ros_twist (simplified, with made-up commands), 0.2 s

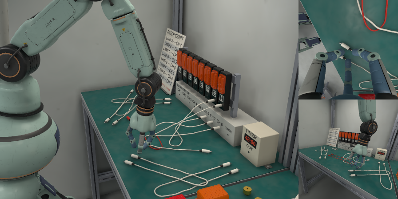R 338 -165 54, -11 14 -98, 64 -75 -18, 24, tips 0 -20 147, 17 10 147, -17 10 147. Base. Camera 23 -1136 681, 32 86 -40, 94 -35 -2

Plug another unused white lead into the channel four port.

twist: {linear: {x: -0.012, y: 0.011, z: -0.020}, angular: {x: 0.00, y: 0.00, z: 0.00}}
gripper: {position: 0.024}
thumb: {thumb_x: 0.000, thumb_y: 0.000, thumb_z: 0.000}
index: {index_x: 0.000, index_y: 0.000, index_z: 0.000}
middle: {middle_x: 0.000, middle_y: 0.000, middle_z: 0.000}
cmd_vel: {linear: {x: 0.000, y: 0.000}, angular: {z: 0.00}}
